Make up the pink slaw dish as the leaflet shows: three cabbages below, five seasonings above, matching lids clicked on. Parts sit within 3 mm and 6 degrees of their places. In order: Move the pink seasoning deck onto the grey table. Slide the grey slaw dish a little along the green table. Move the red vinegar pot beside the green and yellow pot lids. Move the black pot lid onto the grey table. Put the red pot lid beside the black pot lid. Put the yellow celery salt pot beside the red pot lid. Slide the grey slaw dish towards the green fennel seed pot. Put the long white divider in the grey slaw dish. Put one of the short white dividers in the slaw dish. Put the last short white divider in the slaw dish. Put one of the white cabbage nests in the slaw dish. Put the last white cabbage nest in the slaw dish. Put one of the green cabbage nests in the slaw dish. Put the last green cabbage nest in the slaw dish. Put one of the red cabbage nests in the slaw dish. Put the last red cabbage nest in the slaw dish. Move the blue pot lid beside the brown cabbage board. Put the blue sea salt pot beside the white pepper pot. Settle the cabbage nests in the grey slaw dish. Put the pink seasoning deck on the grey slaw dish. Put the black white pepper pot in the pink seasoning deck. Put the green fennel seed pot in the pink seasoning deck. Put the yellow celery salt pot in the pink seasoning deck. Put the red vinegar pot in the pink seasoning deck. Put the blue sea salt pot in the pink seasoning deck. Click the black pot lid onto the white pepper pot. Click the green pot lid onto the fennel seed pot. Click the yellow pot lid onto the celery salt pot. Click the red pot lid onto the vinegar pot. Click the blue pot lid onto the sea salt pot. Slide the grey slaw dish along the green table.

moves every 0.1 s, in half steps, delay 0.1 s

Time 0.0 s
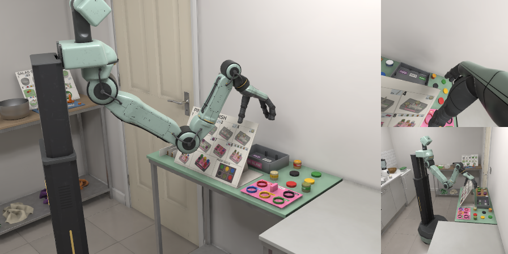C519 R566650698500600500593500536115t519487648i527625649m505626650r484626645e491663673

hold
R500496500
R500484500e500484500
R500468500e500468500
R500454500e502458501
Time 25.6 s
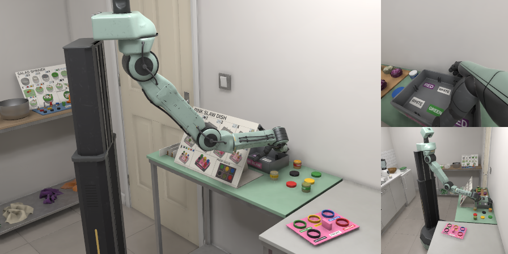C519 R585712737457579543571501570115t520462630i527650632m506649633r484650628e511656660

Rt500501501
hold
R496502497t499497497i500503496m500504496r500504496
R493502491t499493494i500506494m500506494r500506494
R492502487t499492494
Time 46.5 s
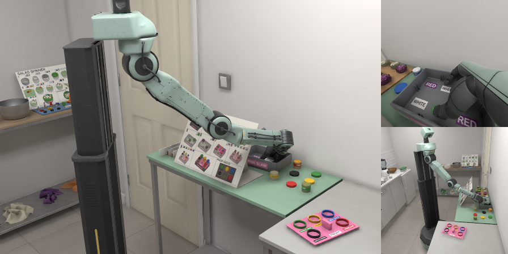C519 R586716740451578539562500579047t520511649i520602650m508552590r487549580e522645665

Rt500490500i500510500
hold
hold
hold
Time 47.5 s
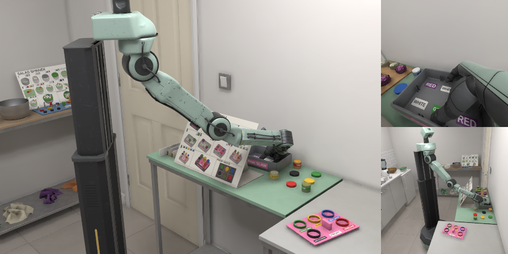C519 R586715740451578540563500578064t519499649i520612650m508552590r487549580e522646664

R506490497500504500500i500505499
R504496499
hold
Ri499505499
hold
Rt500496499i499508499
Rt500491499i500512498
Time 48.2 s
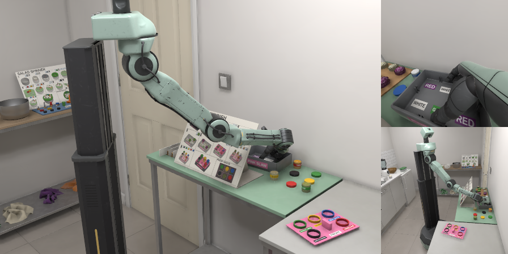C519 R587713739452578540564500577065t519499649i519615650m508552590r487549580e520647663

Rt500487498i500516496
Rt500484496i500518494
Rt500483495i500517494
Rt500481494
Rt501479493i501517495
Rt501479493i501516496
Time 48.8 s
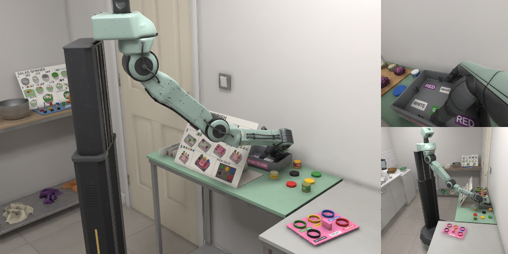C519 R587713739452578541565500576068t519497649i519614650m508552590r487549580e520647663

Ri501516496
Rt502478493i501516495
hold
Rt502479493
Rt503480493i500517496
Ri500518495
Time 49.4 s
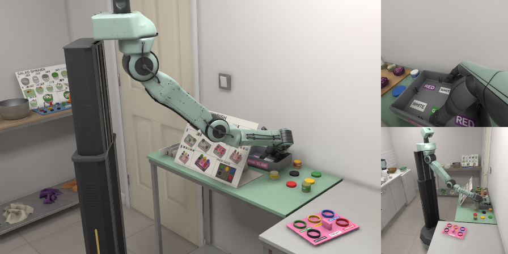C519 R588714739453578541565499576069t521495649i520613651m508552590r487549580e520648663

Rt504479493i500516496
Rt501480493i500516495
Rt505480493
Rt502481493
Rt502481494i500516496
Rt499481494
Rt498481494
Rt499482494
Rt501482494
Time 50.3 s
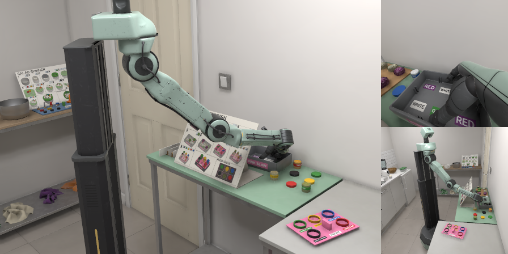C519 R587713739452578541565500576069t522494649i520612651m508552590r487549580e520647663

Rt503481494
Rt503481494
hold
Rt502482494
hold
Ri500515496
hold
Ri500514496
Ri500514497
Ri500514497
hold
Rt502483495i500514496
hold
Ri500515496
Rt501483495
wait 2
Rt501482494i500514496
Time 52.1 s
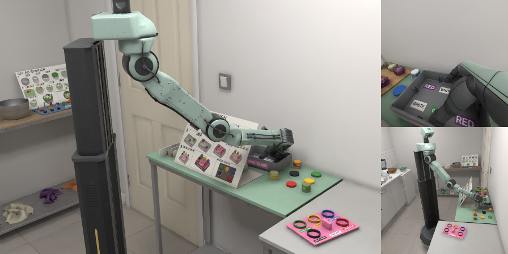C519 R587713739452578541565500576069t521495649i520613651m508552590r487549580e521647663

hold
Rt501481493
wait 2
Ri500516495
Rt504481494
Rt500482494i500517495
Ri500517496
Rt502483495
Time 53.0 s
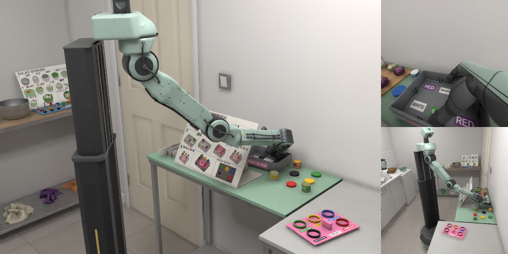C519 R587713739452578541565500576069t522494648i520611651m508552590r487549580e520647663

hold
Rt502483495i500517495
Rt500483494
hold
hold
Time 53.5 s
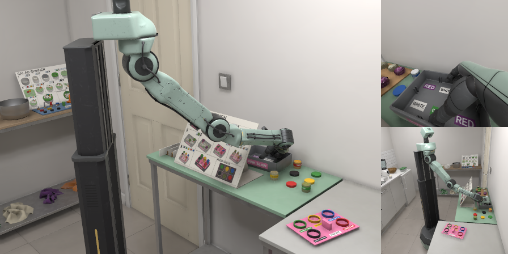C519 R587713739452578540564500577069t522495649i520613651m508552590r487549580e521647663

Rt502482494i500516496
Ri500516496
hold
Rt502482495
Rt499482495
Rt501483495
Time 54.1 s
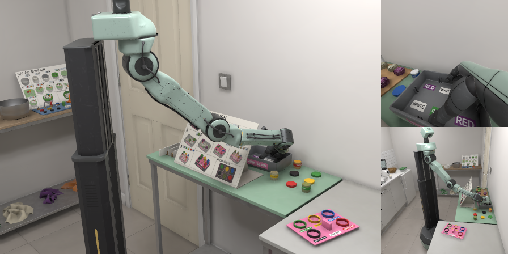C519 R587713739452578541564500576069t523494649i520612651m508552590r487549580e520647663

Rt499483494
Rt499482494
hold
Rt501482495
Rt500482494
Rt499482494
hold
Rt499481494
hold
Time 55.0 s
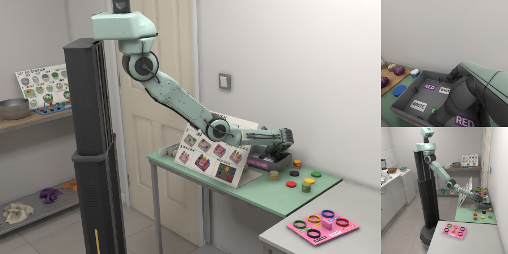C519 R587713739452578540565500576069t523494649i520612651m508552590r487549580e520647663

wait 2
R500492500
R500482500
R500474500
R500470500i501515496
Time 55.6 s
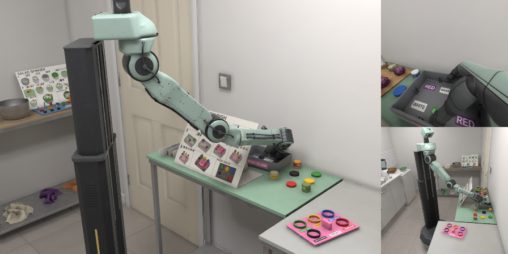C519 R587713739452578540565501576069t520494649i519613651m508552590r487549580e520648663

R500474498500500500500
R500478498t502482494
R500486498i501515496
hold
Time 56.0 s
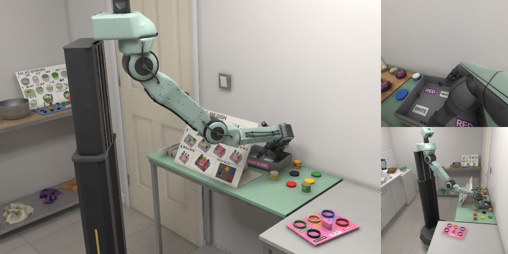C519 R587707739452578541565500576073t521491648i520614651m508552590r487549580e518649663

R500500500t501486495i501512497
Rt502487496i501511498
Rt504488496i501510498
Rt502489497
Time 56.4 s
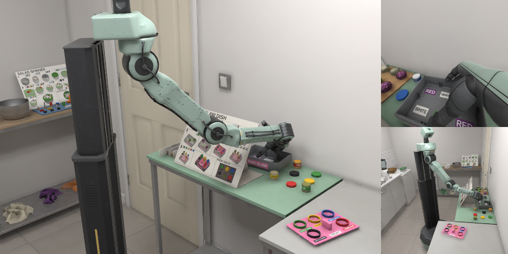C519 R587707739452578541565500576074t521491647i521614650m508552590r487549580e518650663

Rt501490497
hold
Rt501491498i500510498
Rt501492498i500509498
Rt501492498
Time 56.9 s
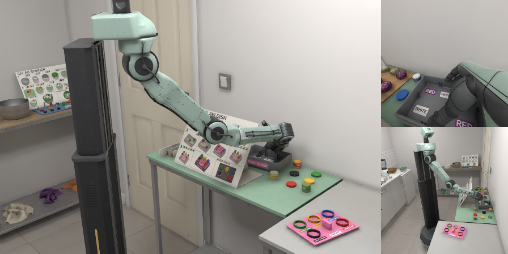C519 R587707739452578541565500576074t522491648i521614651m508552590r487549580e518649663

hold
Rt500493498
hold
Ri499508498
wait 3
Rt500493497
Ri500507498
hold
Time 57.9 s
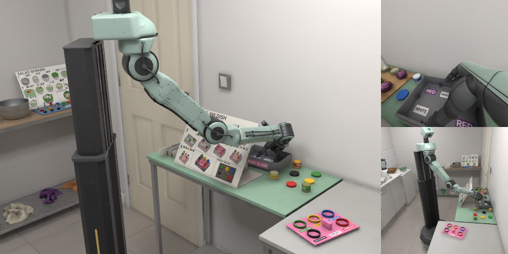C519 R587707739452578541565500576074t522491647i520615651m508552590r487549580e518649663

Rt503494498
Rt504496499
Rt503498500i500506499
Rt497500501i500505499
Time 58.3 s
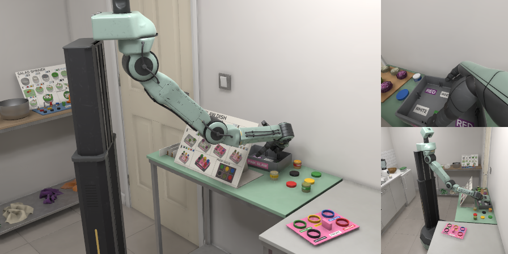C519 R587707739452578541565500576078t525487646i520616650m508552590r487549580e518649663

Rt495500502i500503500
Ri500502500
Rt497500501
hold
